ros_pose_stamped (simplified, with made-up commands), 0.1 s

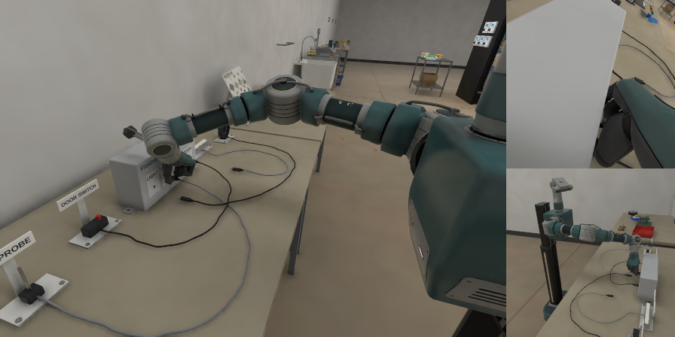R 699 -215 44, 18 -1 -98, -3 -100 0, 0, tips 17 38 105, 18 58 108, 7 45 63, -10 42 56, -22 41 50. Base. Camera 258 411 478, 26 -85 -46, -95 -31 3
pose: {position: {x: 0.6987, y: -0.2152, z: 0.0435}, orientation: {x: 0.996, y: -0.017, z: 0.092, w: 0.003}}
gripper: {position: 0.0000}
thumb: {thumb_x: 0.0167, thumb_y: 0.0380, thumb_z: 0.1050}
index: {index_x: 0.0183, index_y: 0.0581, index_z: 0.1077}
middle: {middle_x: 0.0066, middle_y: 0.0452, middle_z: 0.0630}
ring: {ring_x: -0.0103, ring_y: 0.0422, ring_z: 0.0561}
little: {little_x: -0.0219, little_y: 0.0415, little_z: 0.0505}
base: {forward: 0.0000, left: 0.0000, turn_left: 0.000}

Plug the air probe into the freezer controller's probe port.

pose: {position: {x: 0.7056, y: -0.2116, z: 0.0438}, orientation: {x: 0.996, y: -0.014, z: 0.092, w: 0.002}}
gripper: {position: 0.0004}
thumb: {thumb_x: 0.0221, thumb_y: 0.0641, thumb_z: 0.0849}
index: {index_x: 0.0257, index_y: 0.0302, index_z: 0.0860}
middle: {middle_x: 0.0066, middle_y: 0.0445, middle_z: 0.0626}
ring: {ring_x: -0.0101, ring_y: 0.0420, ring_z: 0.0562}
little: {little_x: -0.0215, little_y: 0.0416, little_z: 0.0512}
base: {forward: 0.0001, left: 0.0000, turn_left: 0.000}
